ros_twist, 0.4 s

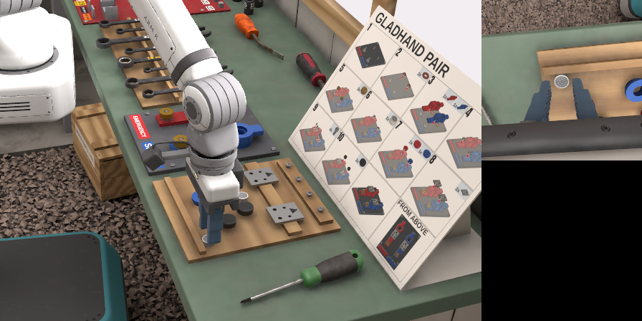R 365 -588 38, 1 -1 -100, -15 99 -1, 27. Base. Camera 193 -1447 775, 20 80 -57, 98 -20 5

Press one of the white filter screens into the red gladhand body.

twist: {linear: {x: -0.002, y: 0.000, z: -0.022}, angular: {x: 0.00, y: 0.00, z: -0.02}}
gripper: {position: 0.027}
cmd_vel: {linear: {x: 0.000, y: 0.000}, angular: {z: 0.000}}
